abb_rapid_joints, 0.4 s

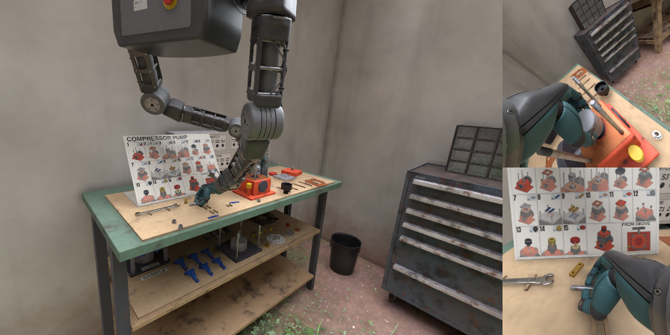R joints 1 1 -50 54 70 -34 -47, 204 126 6, -46 33 -82, 57 82 1, 1, tips 18 34 106, 19 56 107, 6 43 74, -10 40 65. L joints 24 19 -63 82 7 -45 38, 488 7 140, 3 -1 -100, -89 45 -3, 40, tips 15 -19 124, 24 -74 125, 6 -74 125, -10 -43 56. Torso joints 699. Base. Camera -525 -546 425, 84 48 -24, 51 -86 6
T_ROB_R: MoveAbsJ [1.5,1.1,-50.1,54.1,70.4,-33.9,-47.2], vmax, fine, tool0;
T_ROB_R: g_MoveTo 1.3;
T_ROB_R: Set_thumb [17.7,33.6,105.9];
T_ROB_R: Set_index [18.9,56.5,107.3];
T_ROB_R: Set_middle [6.0,43.4,74.0];
T_ROB_R: Set_ring [-10.2,40.0,65.2];
T_ROB_L: MoveAbsJ [23.8,19.3,-62.5,81.8,7.2,-45.2,37.8], vmax, fine, tool0;
T_ROB_L: g_MoveTo 39.9;
T_ROB_L: Set_thumb [15.2,-19.2,124.1];
T_ROB_L: Set_index [24.0,-73.8,125.3];
T_ROB_L: Set_middle [5.8,-74.3,124.9];
T_ROB_L: Set_ring [-10.3,-43.3,56.0];
Set_torso [699.4];
Set_base [0.0,0.0,0.0];

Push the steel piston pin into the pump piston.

T_ROB_R: MoveAbsJ [-0.2,4.8,-51.5,63.8,63.9,-36.0,-36.9], vmax, fine, tool0;
T_ROB_R: g_MoveTo 0.4;
T_ROB_R: Set_thumb [17.7,36.0,105.4];
T_ROB_R: Set_index [18.7,53.9,107.0];
T_ROB_R: Set_middle [6.1,43.5,68.7];
T_ROB_R: Set_ring [-10.2,40.0,60.0];
T_ROB_L: MoveAbsJ [23.8,19.3,-62.5,81.9,7.2,-45.3,37.8], vmax, fine, tool0;
T_ROB_L: g_MoveTo 25.4;
T_ROB_L: Set_thumb [16.3,-39.3,120.2];
T_ROB_L: Set_index [22.7,-63.8,123.4];
T_ROB_L: Set_middle [5.8,-64.6,122.2];
Set_base [0.1,-0.1,0.0];
